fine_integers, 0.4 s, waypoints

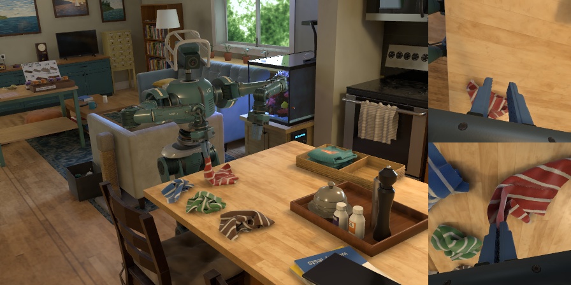R 463 -196 147, 18 4 -98, -26 97 -1, 3. L 451 108 158, 2 -18 -98, 100 2 1, 24. Base. Camera 1977 -1176 843, -78 53 -33, 57 82 -5
46309,-19595,14709,-3851,29366,209,315,45081,10780,15835,21009,21417,-1764,2384,0,0,0

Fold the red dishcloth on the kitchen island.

46421,-20449,13930,-4176,29332,222,507,45038,10287,15711,21116,21338,-1761,2384,16,-12,-4
